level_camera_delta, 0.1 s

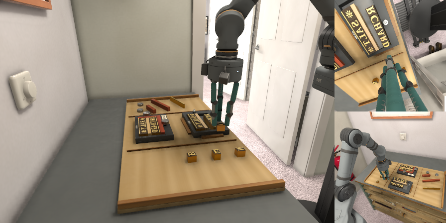R 166 290 644, -3 100 0, 89 2 46, 31. Base. Camera 1182, -1 37 93, 100 3 0

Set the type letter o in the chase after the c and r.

R500499501500500500497 B510444521
